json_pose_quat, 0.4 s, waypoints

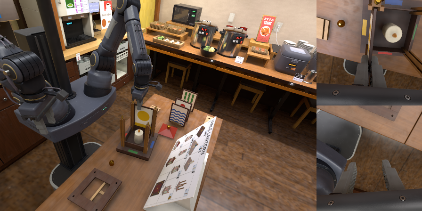R 241 -282 312, 0 0 -100, 45 -89 -1, 42. L 387 96 213, 0 0 -100, 20 -98 0, 4. Base. Camera 733 -510 772, -30 74 -61, 89 45 11
{"right": {"position": [0.241, -0.282, 0.312], "rotation": [0.002, -0.973, -0.231, 0.001], "gripper": 0.042}, "left": {"position": [0.387, 0.096, 0.213], "rotation": [0.000, -0.995, -0.098, 0.002], "gripper": 0.004}, "base": [0.000, 0.000, 0.000]}

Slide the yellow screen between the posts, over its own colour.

{"left": {"position": [0.387, 0.096, 0.214], "gripper": 0.019}}
